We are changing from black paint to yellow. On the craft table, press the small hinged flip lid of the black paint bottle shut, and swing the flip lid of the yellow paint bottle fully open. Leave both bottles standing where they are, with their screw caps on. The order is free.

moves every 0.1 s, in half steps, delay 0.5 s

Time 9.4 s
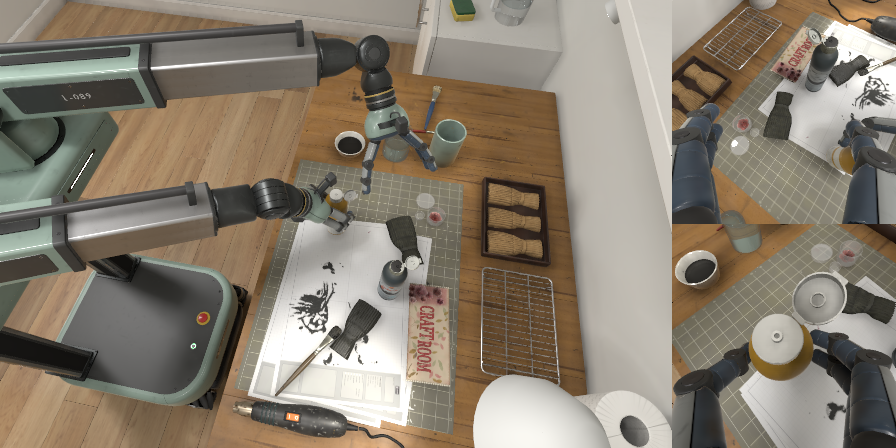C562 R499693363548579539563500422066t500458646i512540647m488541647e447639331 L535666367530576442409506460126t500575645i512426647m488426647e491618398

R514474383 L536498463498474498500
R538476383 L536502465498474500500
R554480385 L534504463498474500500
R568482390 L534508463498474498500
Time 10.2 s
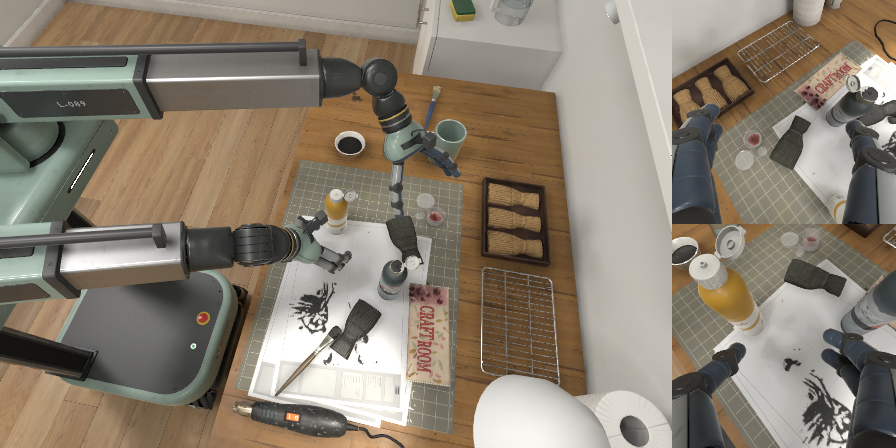C562 R498687335548579539563500422081t500451645i512548647m488548647e444634307 L547665356547574452424506435126t500575645i512426647m488426647e494618383

R561514452 L512528485500480498500
R539512476 L505518492
R519506490 L500508496
hold
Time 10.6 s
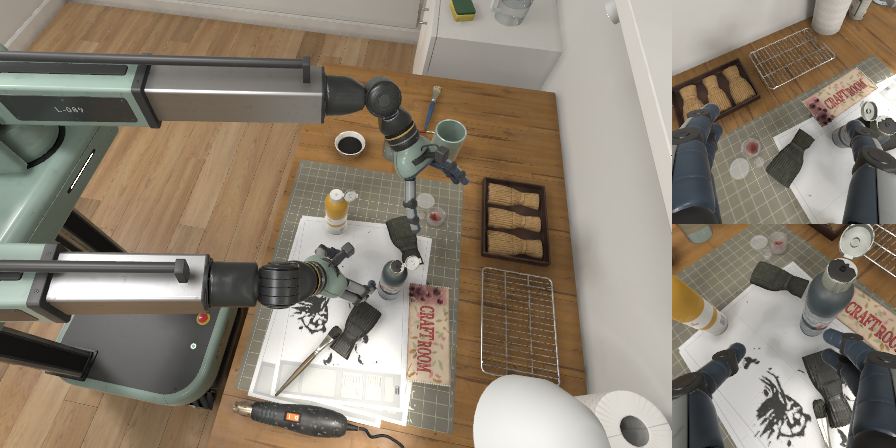C562 R511686318548579539563500422081t500451645i512548647m488548647e457633294 L553668350554574459434506425126t500575645i512426647m488426647e495621375

hold
hold
R515508512t500506500i500495500m500495500 L500500498
R532518525 L502504496
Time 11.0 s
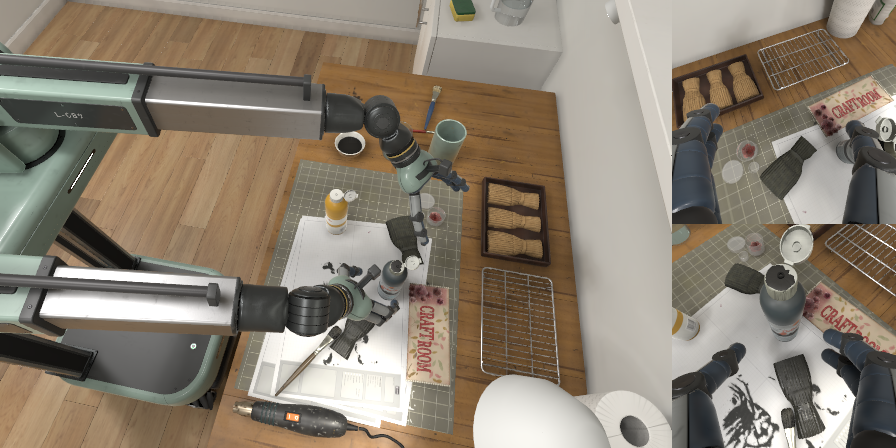C562 R519688312548579539563500422081t500451645i512548647m488548647e465635289 L555672349558573464441506419126t500575645i512426647m488426647e494624371

R548524537m500495500 L503508492
R554524542i500495500m500495500 L503512490
R546520537t500504500i500495500m500495500 L501512488
R535514530t500504500i500495500m500495500 L501512486500502500500
R520506518t500505500i500495500m500495500 L501512486
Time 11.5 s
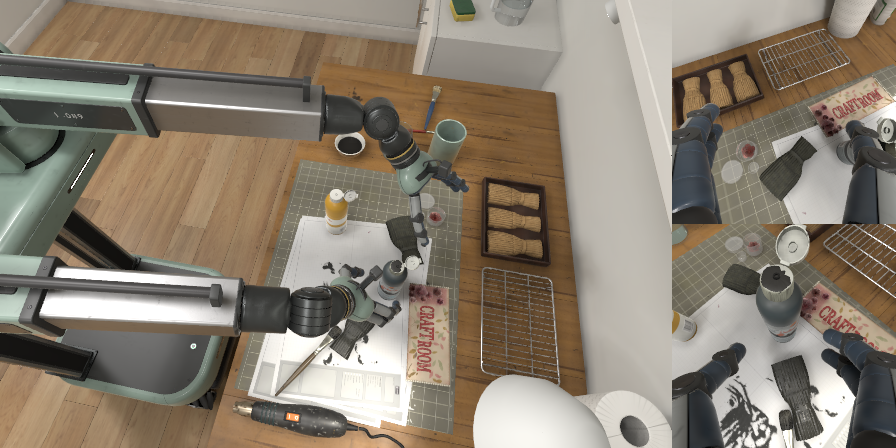C562 R521689313548579539563500422076t500453645i512546647m488546647e467637290 L555672349558573464441506419126t500575645i512426647m488426647e494625371

R509502509500500500500t500505500i500495500m500495500 L499514486
Rt500505500i500495500m500495500 L499514488
Rt500505500i500495500m500495500 L497514488
Rt500505500i500495500m500495500 L497512490500502500500
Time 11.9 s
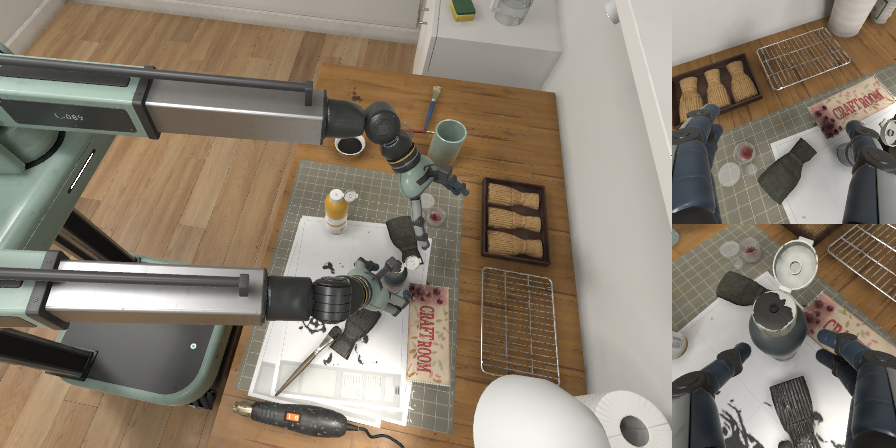C562 R529693319548579539563500422066t500458645i512541647m488540647e475640295 L555674347558573464441506419126t500575645i512426647m488426647e495627370

Rt500505500i500495500m500495500 L497510490
Rt500499500i500495500m500495500 L499508492
Ri500494500m500499500 L499506494
Ri500494500
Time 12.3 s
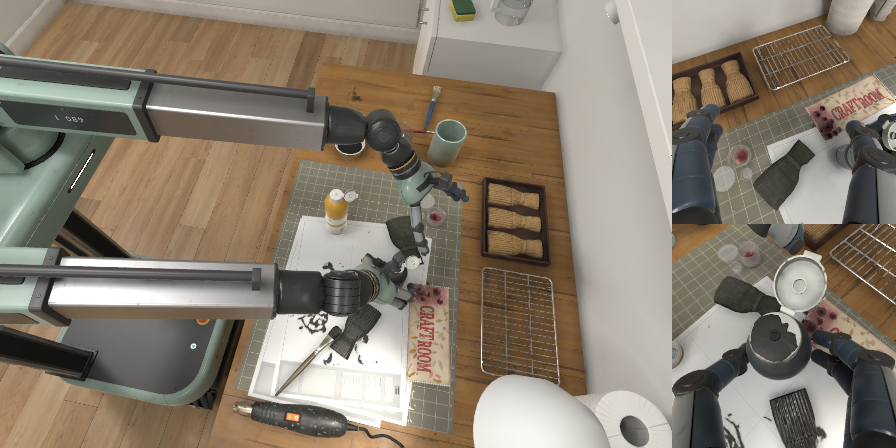C562 R531694321548579539563500422053t500464646i512535647m488534647e477641296 L555677345557573463441506420126t500575645i512426647m488426647e495629368

Ri500494500m500501500
Rt500506499i500497499m500496499
Rt500514497i500493497m500490498
Rt500521495i500487496m500485497
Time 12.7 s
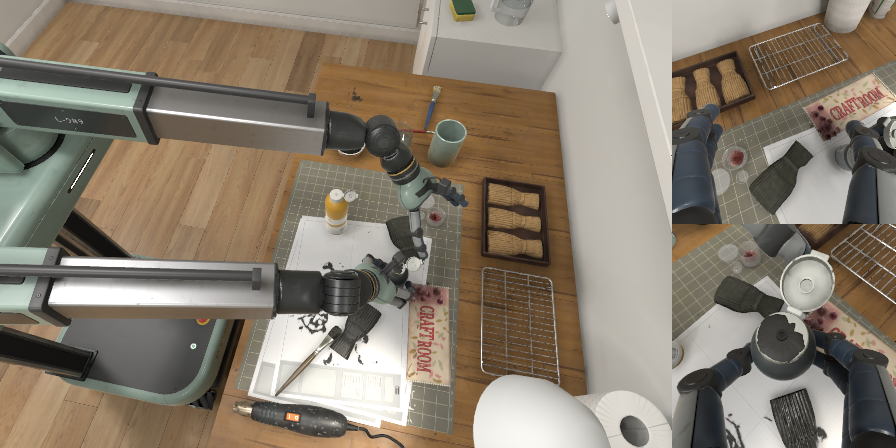C562 R531694321548579539563500422048t500465646i512530647m488531647e477641296 L555679343557573463440506420126t500575645i512426647m488426647e495631367

Rt500520495i500485496m500485497
Rt500520495i500484496m500484496 L494498495
L489498491
L483492486
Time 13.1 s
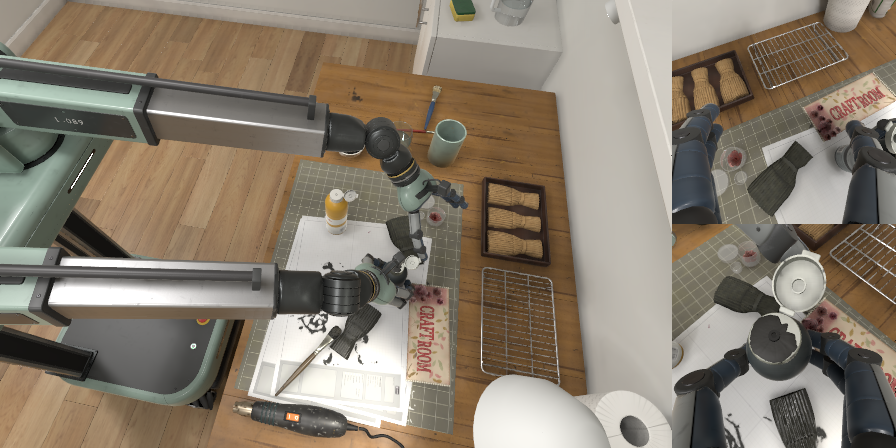C562 R531694321548579539563500422046t500465645i512527647m488529646e477641296 L555679343557573463440506420126t500575645i512426647m488426647e495631367

L485482488
L485468490
L483462490
L475460489
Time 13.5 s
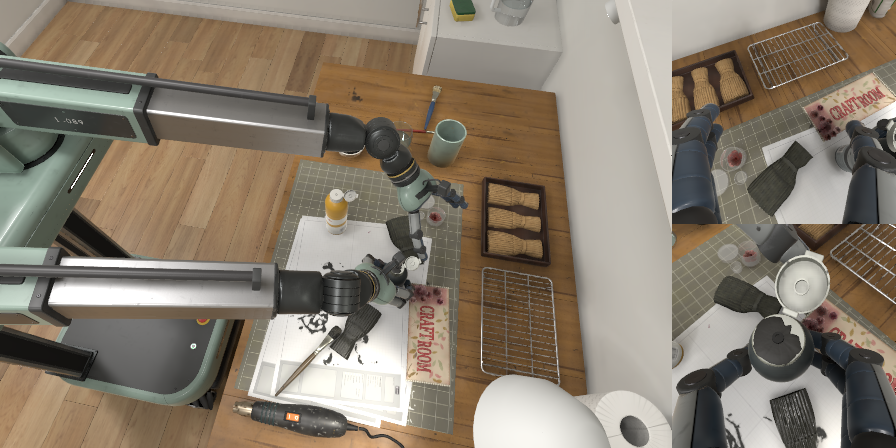C562 R531694321548579539563500422043t500467645i512526647m488528646e477641296 L555679343557573463440506420126t500575645i512426647m488426647e495631366

L467462489
L461468488
L455478489
L455492491
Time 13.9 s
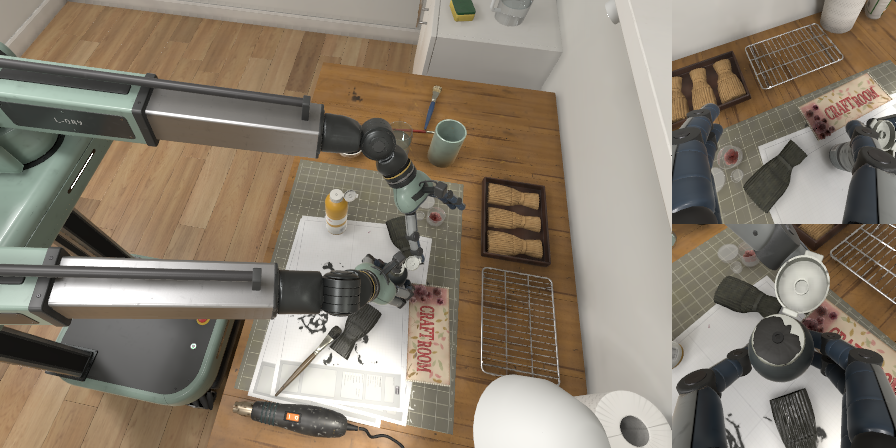C562 R531694321548579539563500422043t500467645i512526647m488528646e477641296 L553677341557573463440506420126t500575645i512426647m488426647e492628365

L458504494
L468512495
L478518496
L488516497
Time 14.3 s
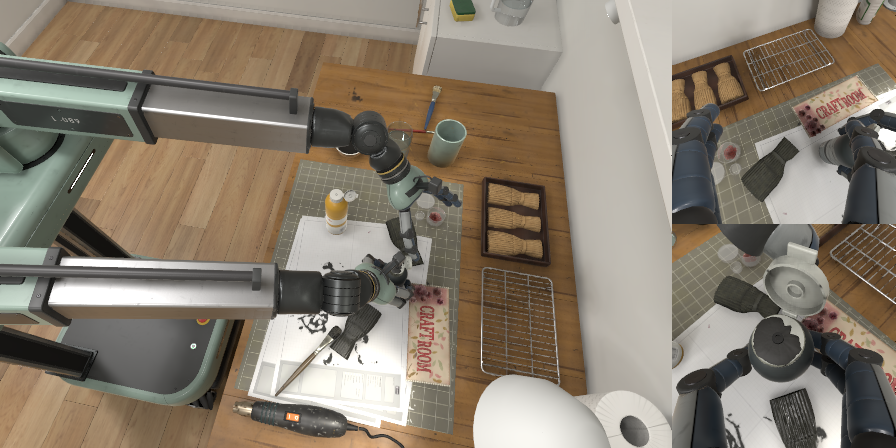C562 R531694321548579539563500422043t500467645i512526647m488528646e477641296 L547671339557573463440506420126t500575645i512426647m488426647e487624364

L494512499
L498506500
hold
hold
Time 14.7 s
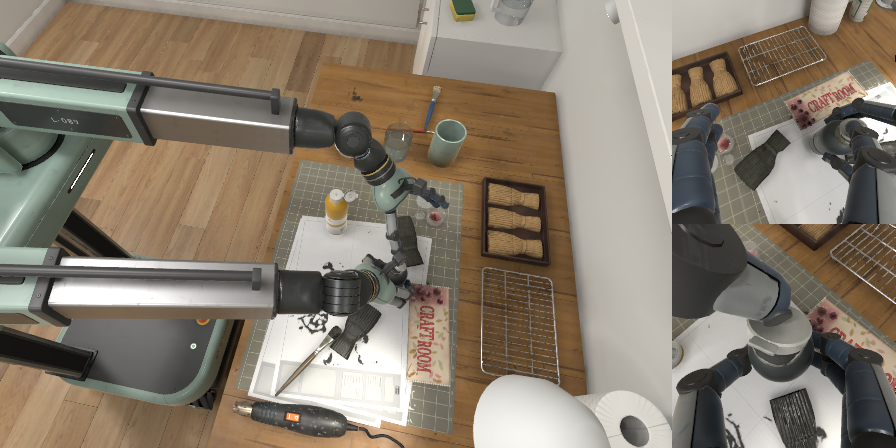C562 R531694321548579539563500422043t500467645i512526647m488528646e477641296 L541672338557573463440506420126t500575645i512426647m488426647e481625363

hold
Rt500510498i500492498m500492498 L496488502502500502500
Rt500501500i500499500m500499500 L491472505502498504500t500500501
Rt500498500i500502500m500502500 L481444512501496506500
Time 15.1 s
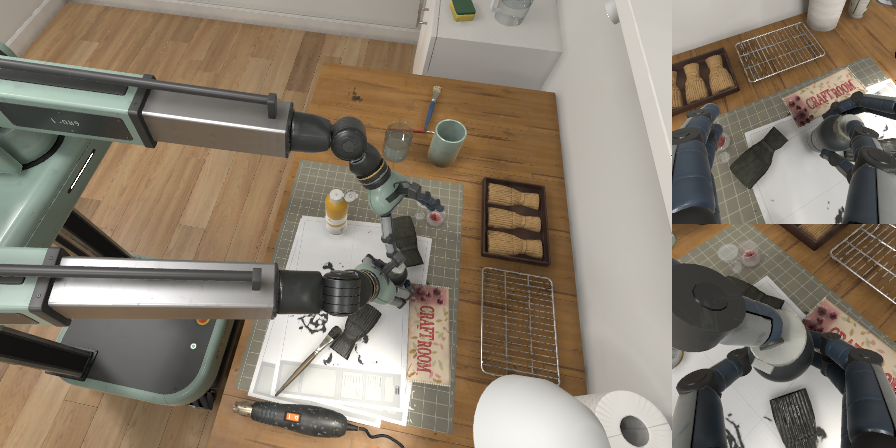C562 R531694321548579539563500422043t500467645i512526647m488528646e477641296 L540674338557573462440506420126t500575645i512426647m488426647e481626363

Rt500496500i500504500m500504500 L468424521501496508500
R492496495t500490500i500514500m500512500 L455414528503494510500
R485494488t500477500i500526500m500523500 L446414535503494512500
R472490477498500502500t500470500i500533500m500529500 L440418538503494512500
R457482465t500472501i500534499m500534500 L437424542501496510500
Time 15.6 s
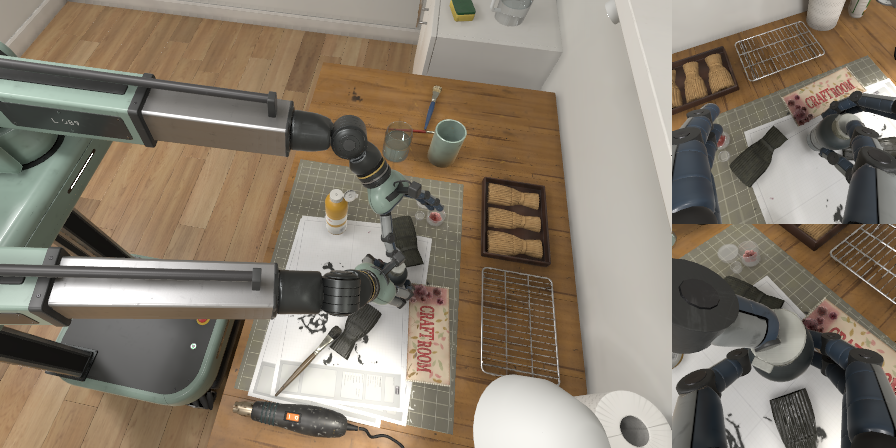C562 R531694321548579539563500422046t500466645i512527647m488529647e477640296 L540672338556574463440505420126t500576645i512426647m488426647e480623363

R440470454498500502500t500481500 L444438536501496510500
R429456444498500502500m500513499 L455452530501496508500
R426438440498500504500t500496499 L472470519
R430426442
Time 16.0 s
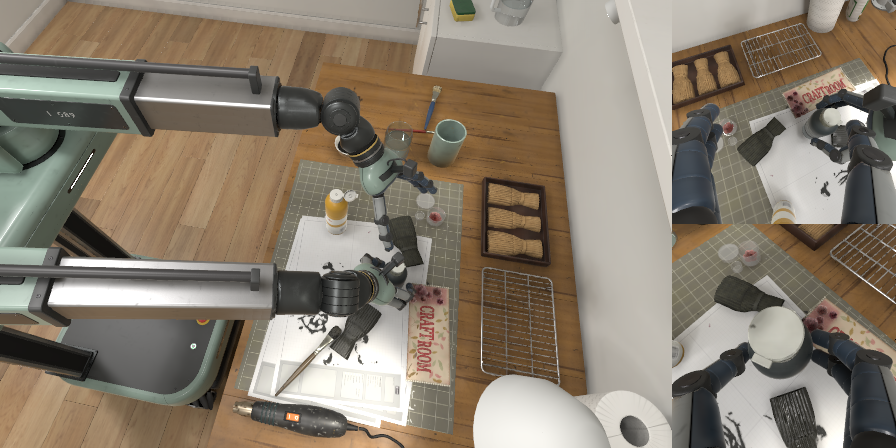C562 R529693320548579539563500422078t500450646i512545648m488545647e475640295 L532659343553578466443503418126t500575646i512426647m488426647e474609366

R442428454
R459440468
R476460481
hold
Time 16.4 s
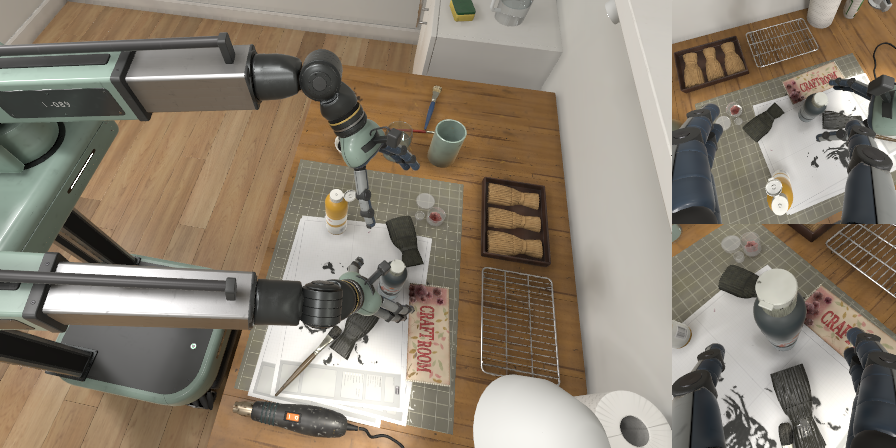C562 R520689312547580538563500422126t500426646i512574646m488574647e465634288 L524649349550580467445500417126t500575646i512426647m488426647e468601370

hold
hold
hold
hold
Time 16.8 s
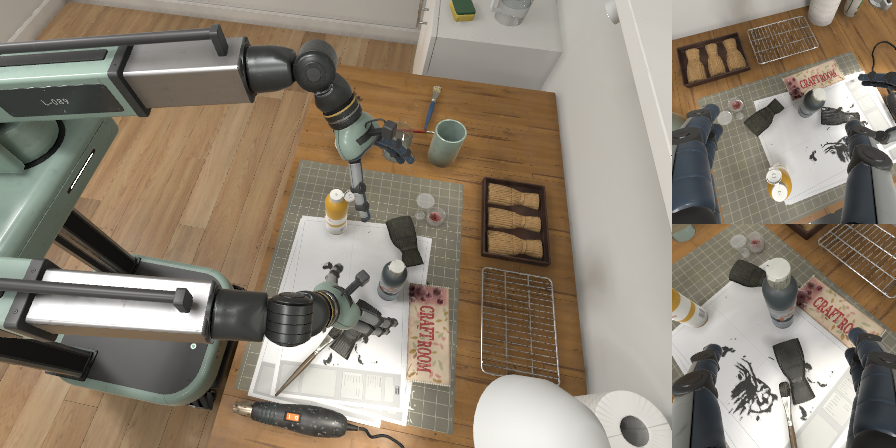C562 R511678305546580537563500422126t500424645i512574646m488574647e457625283 L523648350549581468445500416126t500575646i512426647m488426647e468601370

hold
hold
hold
hold
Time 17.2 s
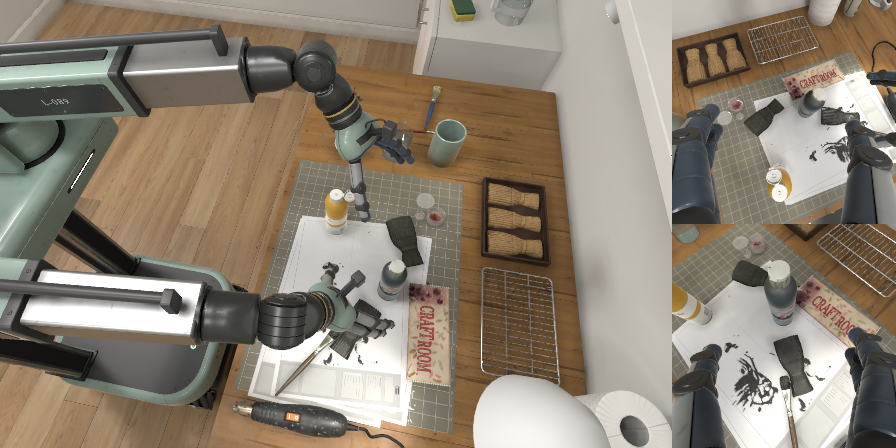C562 R510676304546581537563500422126t500424645i512574646m488574647e457624283 L523648350549581468445500417126t500575646i512426647m488426647e468601370

hold
hold
hold
hold
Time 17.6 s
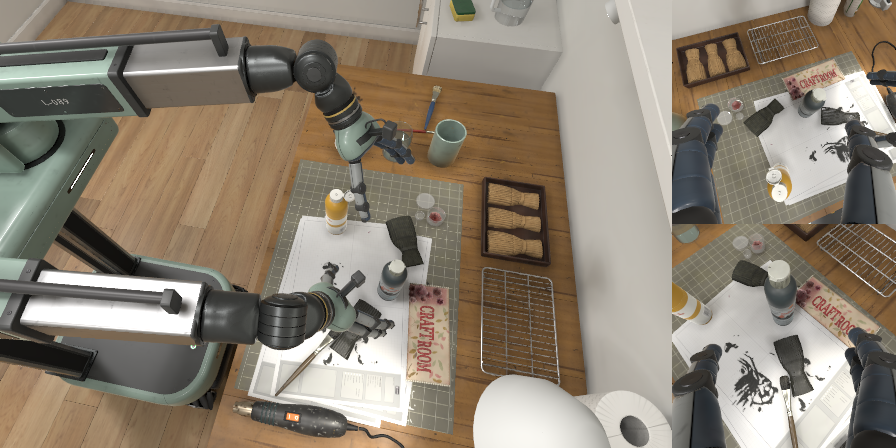C562 R510676304546581537563500422126t500424645i512574646m488574647e457624283 L523648350549581468445500417126t500575646i512426647m488426647e468601370

hold
hold
hold
hold
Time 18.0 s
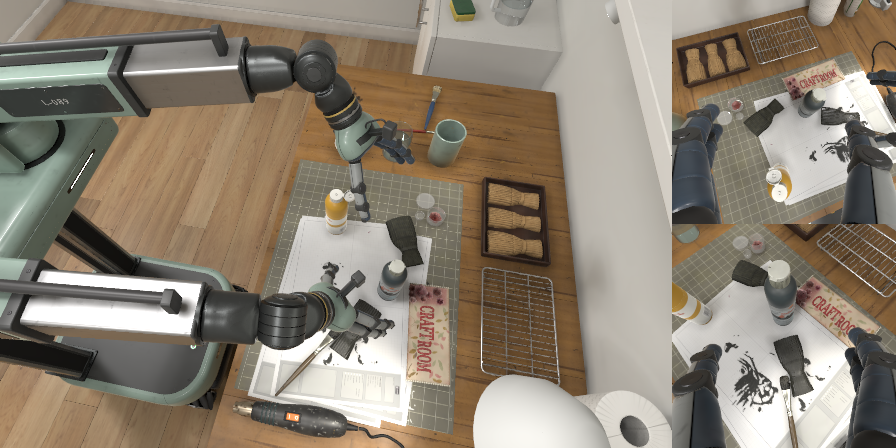C562 R510676304546581537563500422126t500424645i512574646m488574647e457624283 L523648350549581468445500417126t500575646i512426647m488426647e468601370

done
